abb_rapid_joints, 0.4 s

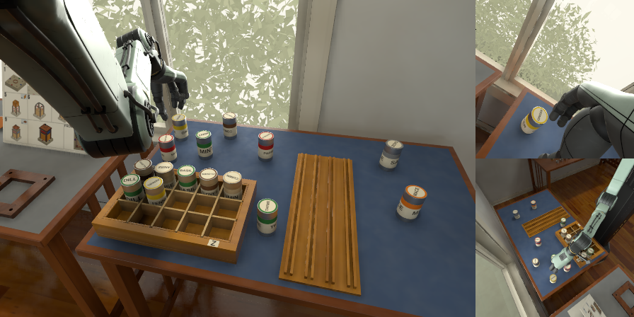R joints -35 26 71 -20 -66 33, 655 348 160, -1 -1 -100, 100 9 -1, 58, tips 19 18 148, 31 94 150, 8 95 150, -14 48 80. Torso joints 819. Base. Camera -22 -220 622, 71 35 -61, 43 -90 -3
MoveAbsJ [-35.1,26.3,70.9,-19.6,-66.1,33.0], vmax, fine, tool0;
g_MoveTo 58.0;
Set_thumb [19.5,17.5,148.4];
Set_index [30.6,94.5,149.8];
Set_middle [8.5,94.7,150.1];
Set_ring [-13.7,48.4,79.8];
Set_torso [818.7];
Set_base [0.0,0.0,0.0];

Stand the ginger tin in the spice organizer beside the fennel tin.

MoveAbsJ [-32.3,36.7,52.8,-14.0,-54.6,23.4], vmax, fine, tool0;
g_MoveTo 58.1;
Set_thumb [19.4,17.5,148.4];
Set_index [30.4,94.8,149.8];
Set_ring [-13.7,48.4,79.9];
Set_base [0.1,0.0,0.0];
